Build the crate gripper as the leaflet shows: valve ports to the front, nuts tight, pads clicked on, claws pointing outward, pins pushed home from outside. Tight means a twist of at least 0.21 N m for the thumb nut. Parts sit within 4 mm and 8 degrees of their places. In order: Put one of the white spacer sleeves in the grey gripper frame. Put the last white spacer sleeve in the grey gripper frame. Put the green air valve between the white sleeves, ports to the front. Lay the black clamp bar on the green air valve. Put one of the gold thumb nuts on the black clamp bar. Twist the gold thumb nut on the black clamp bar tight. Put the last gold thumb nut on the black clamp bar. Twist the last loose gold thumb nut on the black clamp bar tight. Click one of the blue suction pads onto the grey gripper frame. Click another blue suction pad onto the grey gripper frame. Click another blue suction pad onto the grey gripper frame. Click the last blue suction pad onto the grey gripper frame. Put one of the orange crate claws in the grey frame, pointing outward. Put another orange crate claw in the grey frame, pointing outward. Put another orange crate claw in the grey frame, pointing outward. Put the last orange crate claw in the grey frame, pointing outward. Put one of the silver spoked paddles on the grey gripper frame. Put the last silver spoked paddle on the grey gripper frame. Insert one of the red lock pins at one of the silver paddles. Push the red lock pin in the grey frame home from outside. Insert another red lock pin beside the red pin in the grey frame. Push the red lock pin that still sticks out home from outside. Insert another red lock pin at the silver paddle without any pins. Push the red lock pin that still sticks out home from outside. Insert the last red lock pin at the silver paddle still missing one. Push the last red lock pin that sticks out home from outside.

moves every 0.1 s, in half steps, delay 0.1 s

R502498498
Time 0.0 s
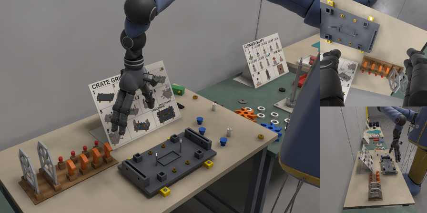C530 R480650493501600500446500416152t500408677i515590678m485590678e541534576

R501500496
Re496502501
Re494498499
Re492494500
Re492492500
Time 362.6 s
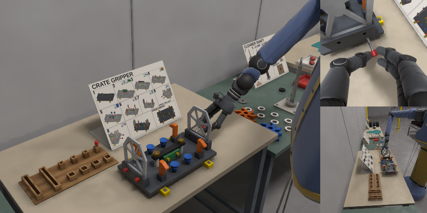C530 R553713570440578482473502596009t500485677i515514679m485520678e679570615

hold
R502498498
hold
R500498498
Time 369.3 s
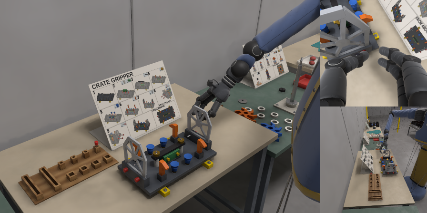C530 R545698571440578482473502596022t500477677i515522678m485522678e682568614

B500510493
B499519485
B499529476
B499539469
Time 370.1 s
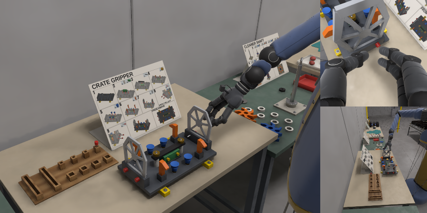C530 R558697558438578490486502599022t500477677i515522678m485522678e699568583

B499568445
B499570443
B499570444
B499568446
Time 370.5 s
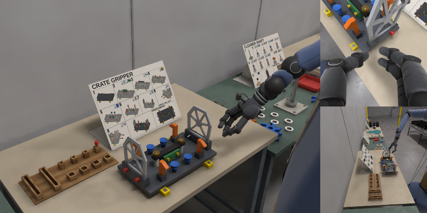C530 R571697541437578500502502600022t500477677i515522678m485522678e715568543

B499564449
B499558453
B499551459
B499543465
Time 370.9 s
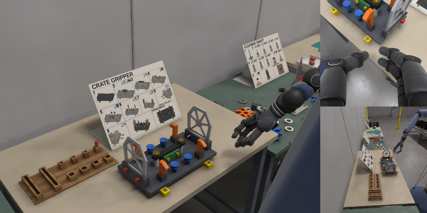C530 R580697522438578510517501599022t500477677i515522678m485522678e723568503

B499534473
B499525481
B499514489
hold
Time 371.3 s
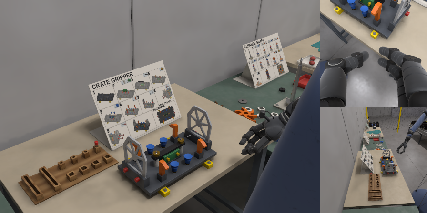C530 R585697512439578515525502597022t500477677i515522678m485522678e725568480

hold
hold
hold
hold
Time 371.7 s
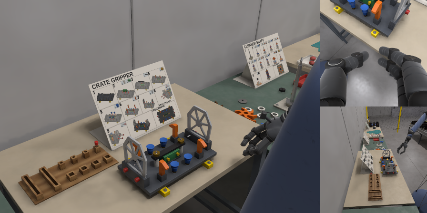C530 R585698512439578515526502597022t500477677i515522678m485522678e725568478

hold
hold
hold
hold
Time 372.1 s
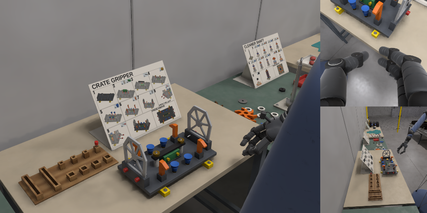C530 R585697511439578515526502597022t500477677i515522678m485522678e725568478

R496468499500498498500t500501500i500499500m500499500
R485438499501496496500
R454424505502488487500
R425430513504478479500
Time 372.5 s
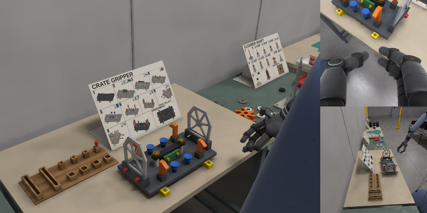C530 R584692511440578514525501597021t500478677i515521678m485521678e726567477

R408452519505474473500
R406478519505474473500
R408492517507474472500
R411494514509474474500e367500601
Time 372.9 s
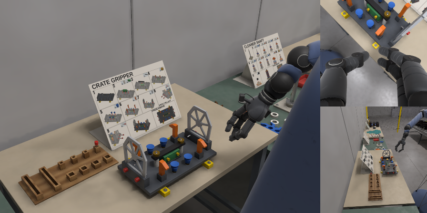C530 R568683515451587507508496600020t500478677i515521678m485521678e709567496

R412494510509474474500e362504592
R412494510511474475500e356498583
R409494513513474475500e351490578
R409496513515474474500e345486569
